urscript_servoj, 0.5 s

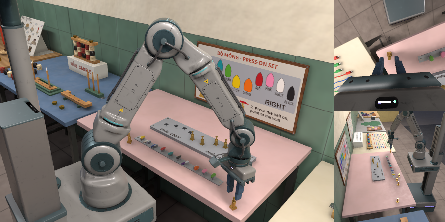R joints 26 24 -15 122 11 34 -38, 385 -256 891, 0 0 -100, 19 98 0, 30. Torso joints 500. Base. Camera -279 -731 1581, 56 69 -45, 78 -63 1
servoj([0.4454, 0.4243, -0.2616, 2.1374, 0.1956, 0.6004, -0.6581])
rq_move(186)
set_torso([0.500])
set_base([0.000, 0.000, 0.0000])

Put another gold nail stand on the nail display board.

servoj([0.4573, 0.4583, -0.2441, 2.1371, 0.2049, 0.5670, -0.6844])
set_base([0.000, 0.000, -0.0001])
